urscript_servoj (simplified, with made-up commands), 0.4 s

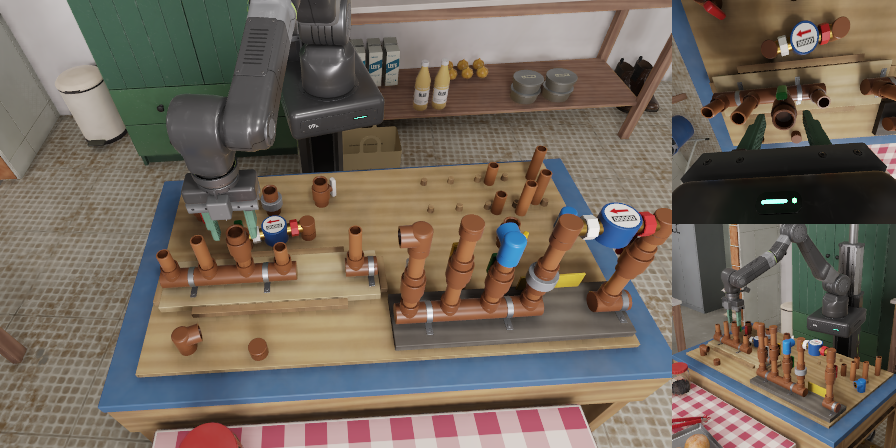R joints 23 51 61 0 68 -11, 606 -299 177, 0 0 -100, 20 98 0, 53. Torso joints 528. Base. Camera 1144 -236 763, -65 14 -75, 25 97 -3
servoj([0.3952, 0.8822, 1.0663, -0.0002, 1.1930, -0.1896])
rq_move(133)
set_torso([0.528])
set_base([0.000, 0.000, 0.0000])

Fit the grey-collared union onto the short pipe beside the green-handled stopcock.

servoj([0.3952, 0.7745, 1.2091, -0.0004, 1.1534, -0.1893])
rq_move(89)
set_base([0.000, 0.000, 0.0001])
